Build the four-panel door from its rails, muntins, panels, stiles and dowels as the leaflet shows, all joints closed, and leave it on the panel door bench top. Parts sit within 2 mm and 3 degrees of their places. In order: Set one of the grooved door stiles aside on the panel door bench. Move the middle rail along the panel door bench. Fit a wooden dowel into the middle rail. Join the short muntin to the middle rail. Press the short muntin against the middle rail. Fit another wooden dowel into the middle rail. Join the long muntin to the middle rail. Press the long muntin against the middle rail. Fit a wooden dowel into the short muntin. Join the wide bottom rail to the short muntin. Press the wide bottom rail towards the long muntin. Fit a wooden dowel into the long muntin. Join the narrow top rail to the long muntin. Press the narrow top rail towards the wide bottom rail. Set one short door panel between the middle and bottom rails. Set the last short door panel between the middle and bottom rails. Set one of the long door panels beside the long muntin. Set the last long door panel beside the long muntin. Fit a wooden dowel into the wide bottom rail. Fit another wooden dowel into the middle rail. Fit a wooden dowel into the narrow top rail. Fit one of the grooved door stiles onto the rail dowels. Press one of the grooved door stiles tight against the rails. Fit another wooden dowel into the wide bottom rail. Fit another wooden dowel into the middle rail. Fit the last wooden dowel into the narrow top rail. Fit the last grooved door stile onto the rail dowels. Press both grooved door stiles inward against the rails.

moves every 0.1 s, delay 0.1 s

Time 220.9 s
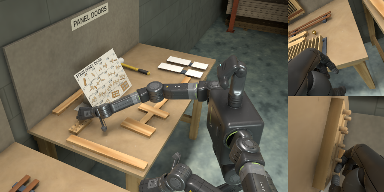C534 R413767586473557577406499467000t517536605i519554607m507544572r490540563l479539557e520720583 L510737424502599515598501482017t515476624i515431626m506457575r490460566l479461560e600705373

R501491501m500500497
R501487501m500500497r500500497l500501498
R501483501m500500497l500501498
R501479501e499487504
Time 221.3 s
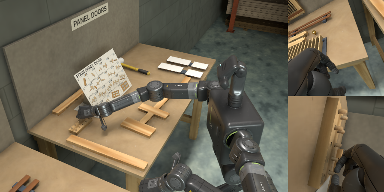C534 R413764586473557577406499467000t518536606i519554608m507544568r490540560l479540554e520718585 L510737424502599515598501482017t515476624i515431626m506457575r490460566l479461560e600705373

R502478501i500496498m500501498r500501499l500501499
R501479501
R501486501
Rt500504498m500500499r499501499l500501499
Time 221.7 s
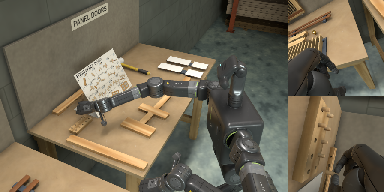C534 R413757586473557577406499467000t518536606i519554608m507544565r490541558l479541553e520714587 L510737424502599515598501482017t515476624i515431626m506457575r490460566l479461560e600705373

R501498501
hold
hold
R513498498 L501491501
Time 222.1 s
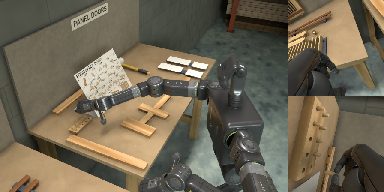C534 R413755586473557577406500467000t517536606i519554608m507544565r490542558l478542552e520714587 L510737424502599515598501482017t515476624i515431626m506457575r490460566l479461560e600705373

R527497495 L501482501
R541496493 L501473501
R547496490e515493535 L502469502
R544496490e513493528 L501471501
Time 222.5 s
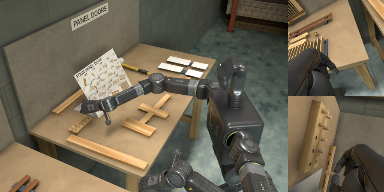C534 R422754584472557577406499467000t517536606i519554608m507544564r490542558l478542552e523713597 L510732424502599515598501482017t515476624i515431626m506457575r490460566l479461560e599704373

R535497492 L501476501
R520499496500501499500 L500487500
hold
hold
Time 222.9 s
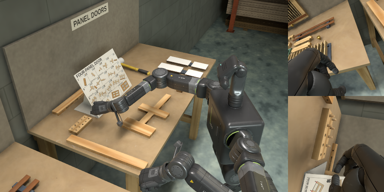C534 R436753581472557577406499467000t517536606i519554608m507544564r490542558l478542552e528711606 L511722424502599515598501482017t515476624i515431626m506457575r490460566l479461560e596702373

hold
L502499501
hold
hold
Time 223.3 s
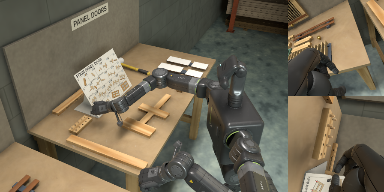C534 R436753581473557577405500467000t517536606i519554608m507544564r490542558l478542552e528711605 L510723424502599515598501482017t515476624i515431626m506457575r490460566l479461560e596702373

L502499501
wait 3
B499500497
B497501487
B494502472
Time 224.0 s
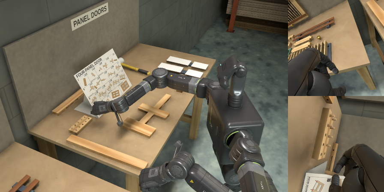C534 R436753581473557578405500468000t517536606i519554608m507544564r490542558l478542552e528711606 L511723424502599515598501482017t515476624i515431626m506457575r490460566l479461560e596702373

B490504457
B487505444
B485506435
B483507427
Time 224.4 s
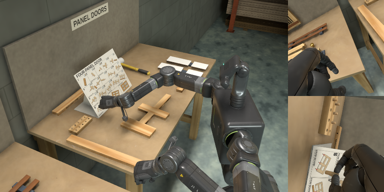C534 R452753602484557580402500481000t517536606i519554608m507544564r490542558l478542552e550711616 L504723436504599514595501469017t515476624i515431626m506457575r490460566l479461560e580702375

B483508425
B483508424
B483507426
B484506431
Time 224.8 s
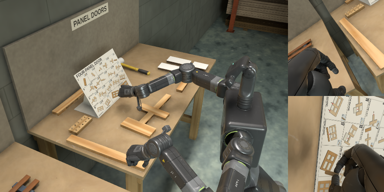C534 R482753631501557582400500502000t517536606i519554608m507544564r490542558l478542552e581711623 L498723458507599513586501449017t515476624i515431626m506457575r490460566l479461560e558702382

B487505441
B489504452
B492503467
B496502482
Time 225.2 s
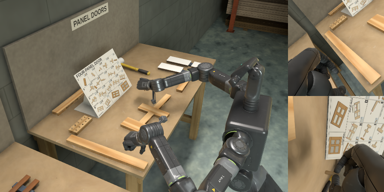C534 R507753647513557581401500517000t517536606i519554608m507544564r490542558l478542552e599711625 L497722473509599512578501437017t515476624i515431626m506457575r490460566l479461560e547702388

hold
hold
hold
hold
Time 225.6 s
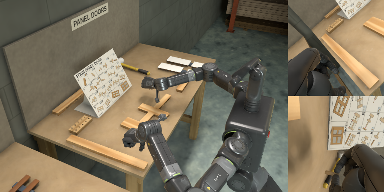C534 R511754650516557580402500520000t517536606i519554608m507544564r490542558l478542552e603711624 L496723476509599512576501435017t515476624i515431626m506457575r490460566l479461560e544702389

hold
hold
hold
hold
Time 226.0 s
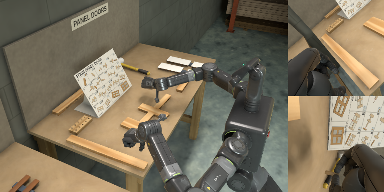C534 R512753650516557580402500520000t517536606i519554608m507544564r490542558l478542552e603711625 L496723476509599512576501435017t515476624i515431626m506457575r490460566l479461560e545702389

R505500501496501502500t502503499r500501500 L500504511500499500500
R509500502492502503500 L499510524501499499500
R514500504488503505500 L499517538502498498500
R517500506485503507500 L498521545502497498500
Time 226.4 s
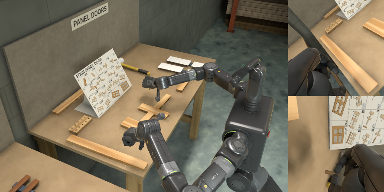C534 R514754650516563576402499522000t518536606i519553608m507544564r490542558l478542552e605711626 L496726482510599513576501435017t515476624i515431626m506457575r490460566l479461560e542702392

R519500506483504508500 L497524550502497499500
R520499506483504508500 L497524552503497499500
R519499505483504507500 L497524552503496498500
R519498506483504507500 L496525551503496498500e474502539
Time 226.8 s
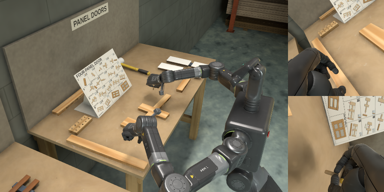C534 R520755652512580558404494527000t519536606i519553608m507544564r490543558l478542552e614711630 L494736503512598516579500439017t515476624i515431625m506457575r490460566l479461560e531702403

R519498506482504508500 L496525551503496499500e476503541
R520498506482504508500 L496524551503496499500e478506544
R520498505482504507500 L497524551503497498500e480510546
R519497506483504507500e525498505 L496525551503497498500e484511546
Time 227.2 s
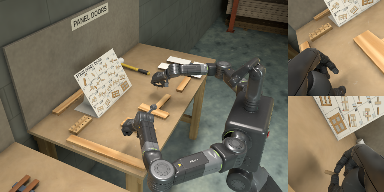C534 R528755653506593536406492535000t519536606i519553608m507544564r490543558l478542552e625712634 L491746524514597520582500443017t515476624i515431625m506457575r490460566l479461560e520704420

R519498505483504507500t500504499e525498504 L496525550503496499500e487512547
R519497505483504508500 L495524549503496499500
R519499505482504508500 L496524542503497499500
R519499505483504507500 L497524532502497499500
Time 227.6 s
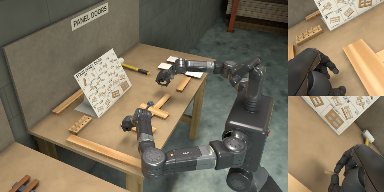C534 R536755655496600509410493543000t518536607i519553608m507544564r490543558l478542552e639712636 L489758547516596525585499447017t515476624i515431625m506457575r490460566l479461560e513710443

R519499505483504507500 L498523519
R519502504483504508500 L499522508
R519505504482504508500 L499518501
R520508504482504507500 L500513499
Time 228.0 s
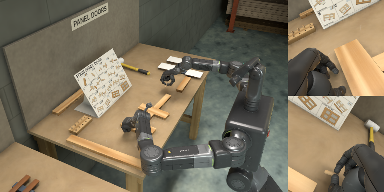C534 R542756657487598488413494548000t518536607i519553608m507544564r490543558l478542552e646713636 L489766553516595526586499448017t515476624i515431625m506457575r490460566l479461560e513714448

R519511505483504507500 L500507499
R518514504484504507500 L500502499501500500500
R514518502487504506500
R510521499490503505500
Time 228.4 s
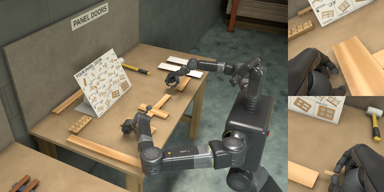C534 R549762658476590464416499555000t518536607i519553608m507544564r490543558l478542552e655715635 L488769553516595526586500448017t515476624i515431625m506457575r490460566l479461560e513717448

R504523496494501503500
R500523495
R497520494
R498516495
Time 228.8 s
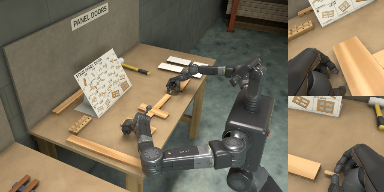C534 R550771657473587460417500555000t518536607i519553608m507544564r490543558l478542552e656718634 L488769553516595526586500448017t515476624i515431625m506457575r490460566l479461560e513717448

R500508496
hold
Rt499503498
R500498499
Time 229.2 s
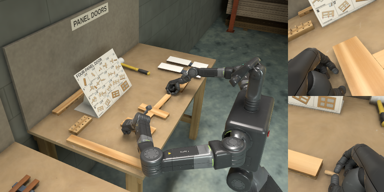C534 R550774656473588460417500556000t518536607i519553608m507544564r490543558l478542552e655719634 L488769553516595526586500448017t515476624i515431625m506457575r490460566l479461560e513717448

hold
hold
hold
R499498497 L499499498
hold
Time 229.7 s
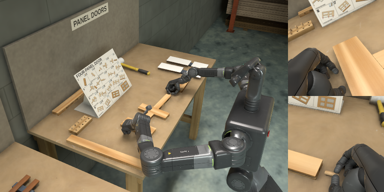C534 R550774656473588460417500556000t517536606i519553608m507544564r490543558l478542552e655719634 L488769553516595526586500448017t515476624i515431625m506457575r490460566l479461560e513717448

hold
hold
R500497498500501500500 L501500500
R499497496500502500500 L503501501
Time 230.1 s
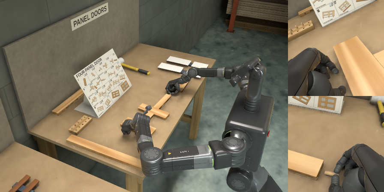C534 R549774656473588460417500556000t517536606i519553608m507544564r490543558l478542552e655719634 L488769553516595526586500448017t515476624i515431625m506457575r490460566l479461560e513717448

R498497496500502501500 L504501501
R498498495500502501500 L503501501e499497503
Re499497501
R499499496
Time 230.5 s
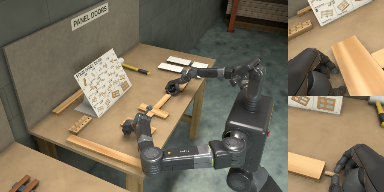C534 R548774654471587460419499558000t517536606i519553608m507544564r490543558l478542552e655719634 L489770554516595526586500448017t515476624i515431625m506457575r490460566l479461560e513717449

R499498497500500500500
R499499496
R499498496
R499498496
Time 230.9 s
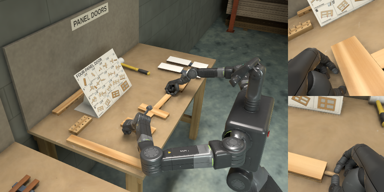C534 R548774654471587460419500558000t517536606i519553608m507544564r490543558l478542552e655718635 L489770554516595526586500448017t515476624i515431625m506457575r490460566l479461560e513716449

R499498496
R499498496
hold
hold
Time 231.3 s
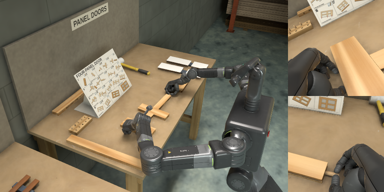C534 R548773653471587460419500558000t517536606i519553608m507544564r490543558l478542552e655718635 L489770554516595526586500448017t515476624i515431625m506457575r490460566l479461560e513716449

hold
R501499500
R502499502
R503499503
R503498503
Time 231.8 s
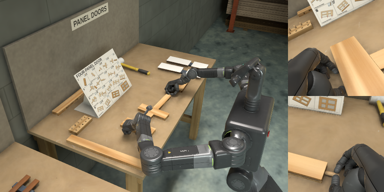C534 R548774653471587460418499558000t517536606i519553608m507544564r490543558l478542552e655718635 L489770554516595526586500448017t515476624i515431625m506457575r490460566l479461560e513716449

hold
hold
L501499499
hold
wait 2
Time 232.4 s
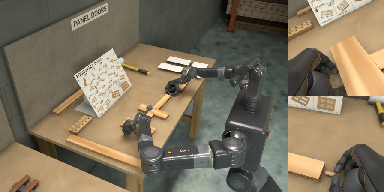C534 R548773654471587460419499558000t517536606i519553608m507544564r490543558l478542552e655718635 L489770554516595526586500448017t515475624i515431625m506457575r490460566l479461560e513716449

R500499498 L500499498
hold
R499499497 L499499497
R499499496
R499499496
R499499496
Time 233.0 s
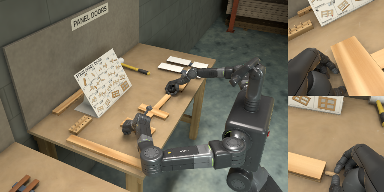C534 R548774653471587460419500558000t517536606i519553608m507544564r490543558l478542552e655718635 L489770553516595526586500448017t515475624i515431625m506457575r490460566l479461560e513716449

R499498497
R499498497
R499498497t502504499
R498499496
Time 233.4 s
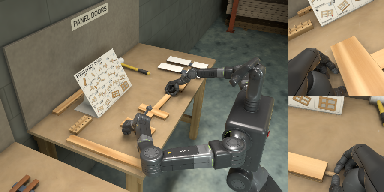C534 R547774653471587460419500558000t517536606i519553608m507544564r490543558l478542552e655718635 L489770553516595526586500448017t515476624i515431625m506457575r490460566l479461560e513716449

R498498495
R498498495 L500499498
hold
hold
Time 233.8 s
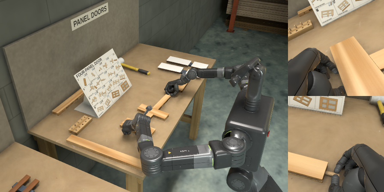C534 R547774652471587460419500558000t518536606i519554608m507544564r490543558l478542552e655718635 L489770553516595526586500448017t515476624i515431625m506457575r490460566l479461560e513716449

hold
R501499499 Lt500500501
R502499501
R503499503
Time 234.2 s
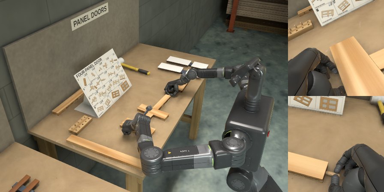C534 R547774652471587460419500558000t518536607i519554608m507544564r490543558l478542552e655718635 L489770553516595526586500448017t515476625i515431625m506457575r490460566l479461560e513716449

R503498503500501500500 Lt501500500
R503498502
hold
hold
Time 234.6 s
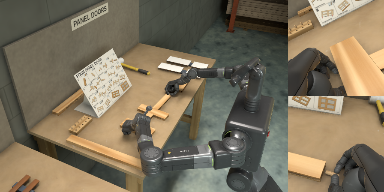C534 R548774653471587460419500559000t518536607i519554608m507544564r490543558l478542552e655718635 L489770553516595526586500448017t515476625i515431625m506457575r490460566l479461560e513716449

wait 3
R501499499
Lt501501499
R501499499
hold
Lt501500500
hold
R500499499500499500500 L500498498
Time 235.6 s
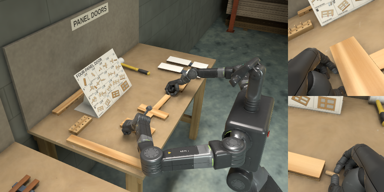C534 R548774653471587460419500559000t518536607i519554608m507544564r490543558l478542552e655718635 L489770553516595526586500448018t515476624i515431625m506457575r490460566l479461560e513716449

R499499498500497500500 L500498497
R498499497500496500500 L499498496
R497499497500496500500
R498499496 Lt500500501
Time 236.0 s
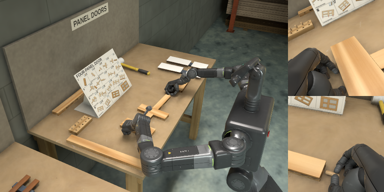C534 R548774653473587459417500555000t518536607i519554608m507544564r490543558l478542552e655719635 L488770552516595526586500448018t516476624i515431625m506457575r490460566l479461560e513716448

R498498497
R499498497 Lt499500500
R499498497
R499498496
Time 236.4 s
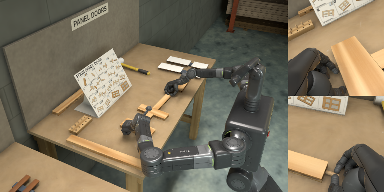C534 R547774652473587459416500554000t518536607i519554608m507544564r490543558l478542552e654719635 L488770552516595526586500448018t515476625i515431625m506457575r490460566l479461560e513716448

R499498496
R498499495
R498499495
Rt500503498
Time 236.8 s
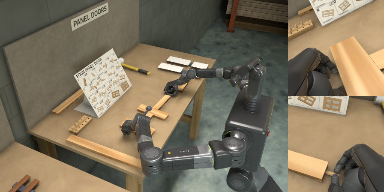C534 R546774651473587459416500554000t518536607i519554608m507544564r490543558l478542552e653719635 L488770552516595526586500448018t514476624i515431625m506457575r490460566l479461560e513716448

hold
Lt501499500
hold
hold
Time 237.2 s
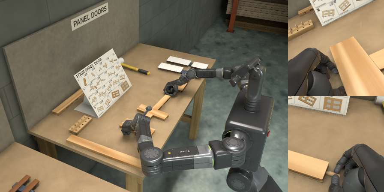C534 R546774651473587459416500554000t518536606i519554608m507544564r490543558l478542552e653719635 L488770552516595526586500448017t514476624i515431625m506457575r490460566l479461560e513716448

R501498499
R502498501
R503499503
R504499504 Lt502500501
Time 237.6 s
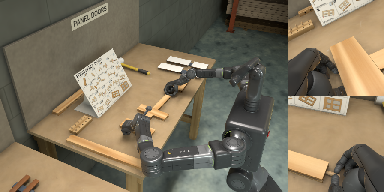C534 R546774651473587459416500554000t518536606i519554608m507544564r490543558l478542552e653719635 L488770552516595526586500448017t515476624i515431625m506457575r490460566l479461560e513716448

hold
Rt500503499
Rt500502499i501497498m500500501r500500501l501499501
Rm500500502r500499502l501499502 Lt501500500
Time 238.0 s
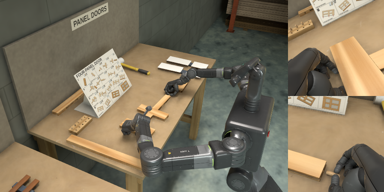C534 R547774652473587459416500554000t518536606i519554608m507544565r490543558l478541552e654719635 L488770552516595526586500448017t515476625i515431625m506457575r490460566l479461560e513716448

Rm500500503
R500498498501499500500 L500500498t501500499
R499497497501499499500
R499496497501499499500 L499499497
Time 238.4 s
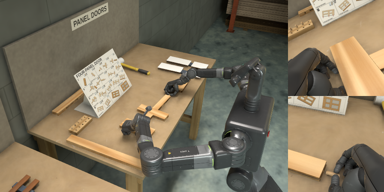C534 R547774652473587459416500554000t518536606i519553608m507544567r490542560l479541554e654719635 L488770552516595526586500448017t515476624i515431625m506457575r490460566l479461560e513716448

R499497496 L499499497
R500498496 L499499497
R500498496 Lt499500500
R499498497
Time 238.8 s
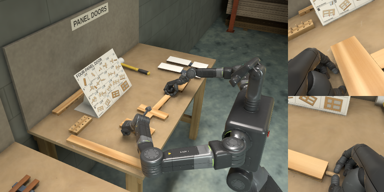C534 R546773651474588459415500553000t518536606i519553608m507544567r490542560l479541554e653719635 L488770552516595526586500448017t516476624i515431625m506457575r490460566l479461560e513716447

R499498496
R499499496
R499499496
R499499496
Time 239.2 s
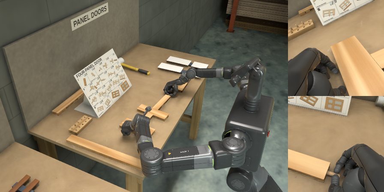C534 R546773650474588460415500553000t518535606i519553607m507544567r490542560l479541554e653719635 L488770551516595526586500448017t515476624i515431625m506457575r490460566l479461560e513716447

R498499496
R499499496
Rl500500501
Rt501503499
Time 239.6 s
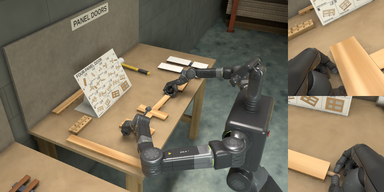C534 R546773649474588459415500553000t517536606i519553607m507544567r490542560l478541554e653719635 L488770551516595526586500448017t515476624i515431625m506457575r490460566l479461560e513716447

R500499498i500497498m500500499l500500499
Rt501504499i500496498m500500498r500500499
Rt500503499i500497498
Rt500501500i500499500m500500501l500500501
Rt500499500i500501500r500500501
Rt500498500
Rt500497500i500502500
Rt500497500i500503500
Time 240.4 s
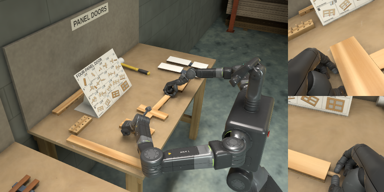C534 R545773649474588459415500553000t517535606i519554607m507544567r490541560l478540554e653719635 L488770551516595526586500448017t515476624i515431625m506457575r490460566l479461560e513716447

Rt500495500i499508500m500500501r500500501l500500501
Rt500491501i499512500m500499503r500499503l500500502
Rt500494501i499510500m500499505r500498503
Rt500498500m500500505r500498503
